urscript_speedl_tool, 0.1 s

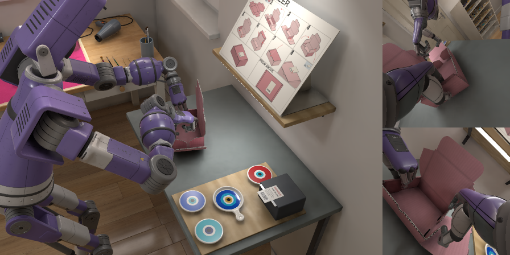R -27 1003 1094, 11 99 1, 89 -10 44, 30, tips 16 16 108, 16 78 108, 6 44 74, -10 40 66. L -50 1061 1273, 22 97 -14, -20 18 96, 0, tips 15 -37 123, 16 -55 124, 6 -45 59, -10 -44 55. Base. Camera 1891, 0 66 75, 100 0 0

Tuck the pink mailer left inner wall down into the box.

speedl(in_tool([-0.003, -0.018, -0.023, 0.17, 0.08, 0.65]), a=5) # right
rq_move(167) # right
set_thumb([-0.003, -0.014, 0.010]) # right
set_index([-0.003, 0.015, 0.014]) # right
set_middle([0.000, 0.000, 0.000]) # right
set_ring([0.000, 0.000, 0.000]) # right
speedl(in_tool([0.000, 0.000, 0.000, 0.00, 0.00, 0.00]), a=5) # left
rq_move(255) # left
set_thumb([0.000, 0.000, 0.000]) # left
set_index([0.000, 0.000, 0.000]) # left
set_middle([0.000, 0.000, 0.000]) # left
set_ring([0.000, 0.000, 0.000]) # left
set_base([0.000, 0.000, 0.00])
